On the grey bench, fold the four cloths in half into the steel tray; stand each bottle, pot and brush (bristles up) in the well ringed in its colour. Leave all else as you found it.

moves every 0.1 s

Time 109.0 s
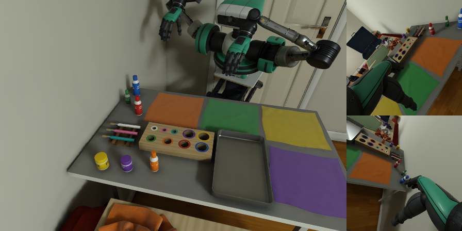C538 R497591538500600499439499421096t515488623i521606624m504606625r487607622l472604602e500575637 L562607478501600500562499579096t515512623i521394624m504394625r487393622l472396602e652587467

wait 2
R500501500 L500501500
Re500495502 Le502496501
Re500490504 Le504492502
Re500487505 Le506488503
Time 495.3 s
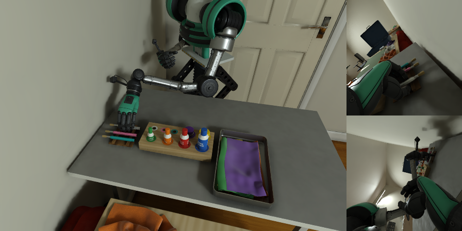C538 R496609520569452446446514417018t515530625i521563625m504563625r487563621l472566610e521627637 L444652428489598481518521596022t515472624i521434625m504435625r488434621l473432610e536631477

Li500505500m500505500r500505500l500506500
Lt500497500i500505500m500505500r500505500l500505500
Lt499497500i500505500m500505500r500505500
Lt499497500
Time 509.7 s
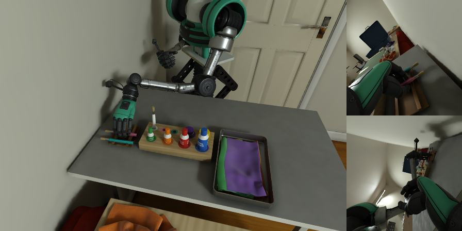C538 R496609520569452446446514417018t515530625i521563625m504563625r487563621l472566610e521627637 L441652418489598481518521596012t515467625i521440626m504441626r487440622l472438609e532629474

Lt500496499i500504499m500501499r500505500l500504500
Lt500494498i500504499m500502499r500507500l500507500
Lt500489497i499506498m500502499
Lt501487496i499508498m501504499r500502499
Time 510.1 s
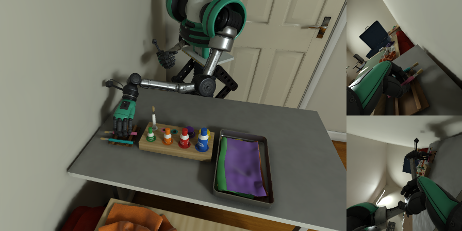C538 R496609520569452446446514417018t515530625i521563625m504563625r487563621l472566610e521627637 L441652418489598481518521596008t516465624i521441626m504442625r487445622l472445609e532629474

Li499508497r501503499
hold
Lt500488496i500509497m500503499r500502499
Lr500502499
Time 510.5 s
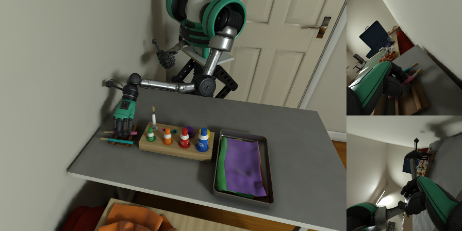C538 R496609520569452446446514417018t515530625i521563625m504563625r487563621l472566610e521627637 L441652418489598481518521596008t516465624i521441626m504443625r487446622l473445609e532629474

hold
hold
L501495501
L501489502
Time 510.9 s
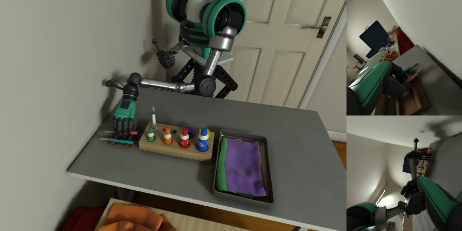C538 R496610520569452446446514417018t515530625i521563625m504563625r487563621l472566610e521627637 L442651418489598481518521596008t516465624i521441626m504443625r487445622l473445609e532629474

L502482504
L503479506499500501500
L507480511498498505500
L510483515496496510500
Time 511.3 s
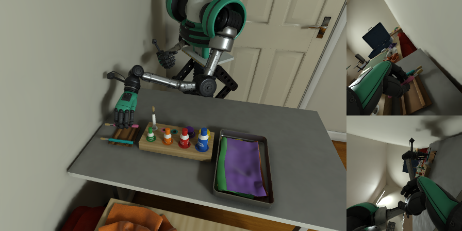C538 R496610520569452446446514417018t515530625i521563625m504563625r487563621l472566610e521627637 L443643421485597479516523596008t516465624i521441626m504443625r487445622l473445609e533629475

L513486518496495514500
L513487519495494515500
L514488520495494515500e523509513
L513489520495494514500e524507507
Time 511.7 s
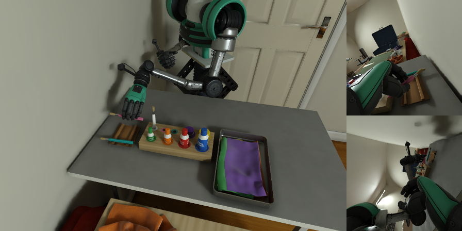C538 R496610520569452446446514417018t515530625i521563625m504563625r487563621l472566610e521627637 L448637429467590471502532595008t516465624i521441626m504443625r487445622l473445609e542634481

L514491517496495514500e525505507
L515492513496495514500e524505510
L516493510496495514500t498488496i499508497
L518494507495494514500
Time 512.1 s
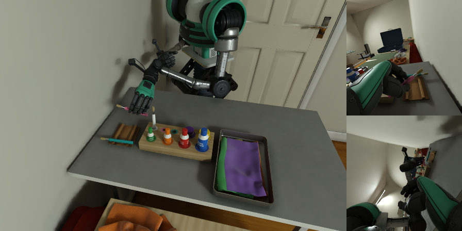C538 R496610520569452446446514417018t515530625i521563625m504563625r487563621l472566610e521627637 L454634434453580463488536593008t516465624i521441625m504443625r487445622l473445609e552636484

L519495506495494515500
L519496505495495515500
L518496505496495514500
L518496505496494514500
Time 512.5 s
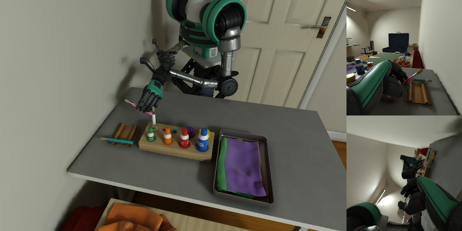C538 R496609520569452446446514417018t515530625i521563625m504563625r487563621l472566610e521627637 L462631435441566454473537589008t515465624i521441625m504443625r487445622l473445609e563636489

L518496505495494514500
L518496505495495514500
L519496504495495515500
L519497502496494515500
